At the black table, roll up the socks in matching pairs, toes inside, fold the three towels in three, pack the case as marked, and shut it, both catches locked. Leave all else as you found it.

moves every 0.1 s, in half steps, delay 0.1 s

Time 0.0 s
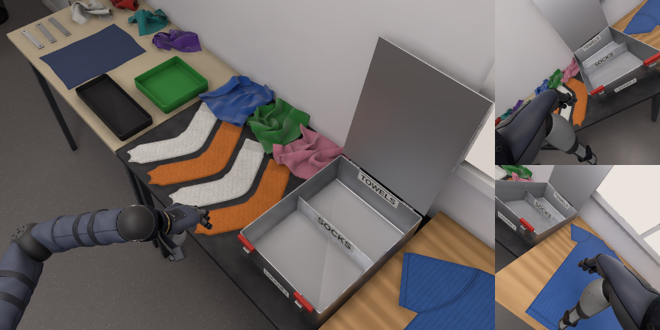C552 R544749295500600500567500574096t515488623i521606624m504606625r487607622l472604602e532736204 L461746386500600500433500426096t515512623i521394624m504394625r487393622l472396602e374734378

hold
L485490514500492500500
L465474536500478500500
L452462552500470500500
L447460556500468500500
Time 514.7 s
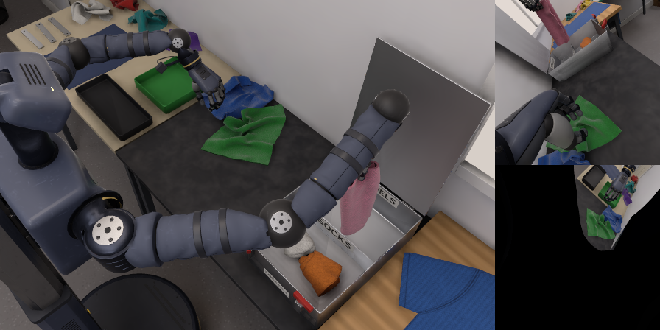C552 R562718413527591468442542570003t519541623i520561626m505558624r488553620l473555609e513694366 L463765519500600500421500562024t515473624i521434625m504434625r488433621l472432610e368718526

hold
hold
hold
hold
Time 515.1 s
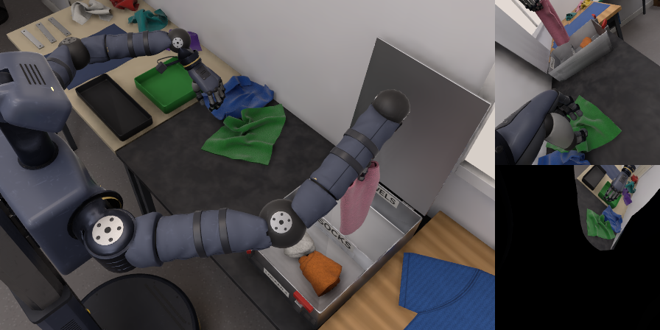C552 R562718413527591468442542570003t519541623i520561626m505558624r488553620l473555609e513694366 L463765519500600500421500562024t515473624i521434625m504434625r488433621l472432610e368718526

hold
hold
hold
hold
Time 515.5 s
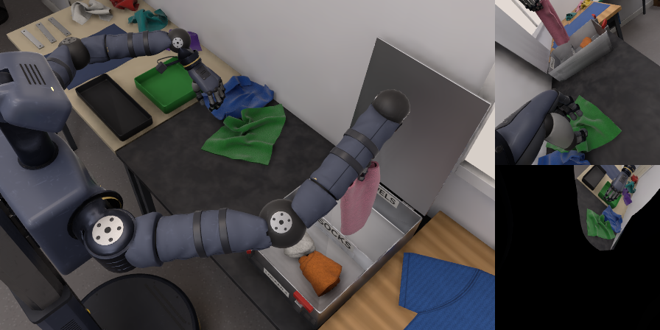C552 R562718413527591468442542570003t519541623i520561626m505558624r488553620l473555609e513694366 L463765519500600500421500562024t515473624i521434625m504434625r488433621l472432610e368718526

hold
hold
hold
hold
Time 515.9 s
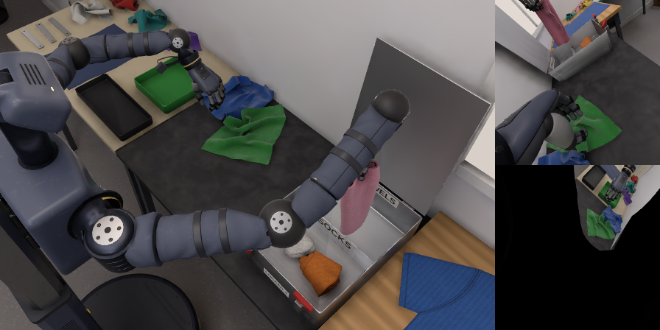C552 R562718413527591468442542570003t519541623i520561626m505558624r488553620l473555609e513694366 L463765519500600500421500562024t515473624i521434625m504434625r488433621l472432610e368718526

hold
hold
hold
hold
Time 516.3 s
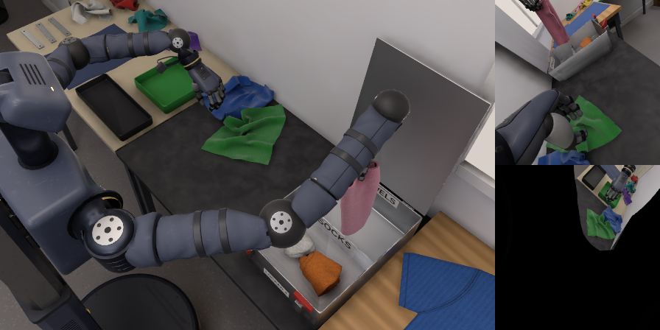C552 R562718413527591468442542570003t519541623i520561626m505558624r488553620l473555609e513694366 L463765519500600500421500562024t515473624i521434625m504434625r488433621l472432610e368718526

hold
hold
hold
hold
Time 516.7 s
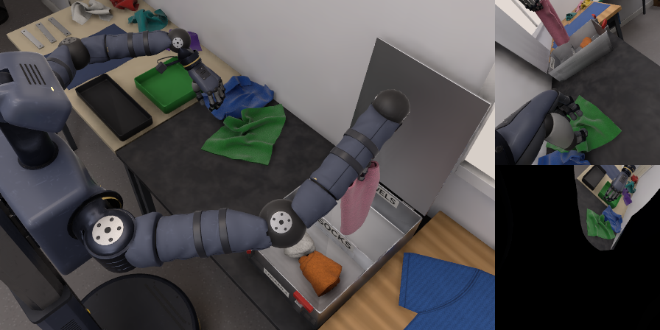C552 R562718413527591468442542570003t519541623i520561626m505558624r488553620l473555609e513694366 L463765519500600500421500562024t515473624i521434625m504434625r488433621l472432610e368718526

hold
hold
hold
hold
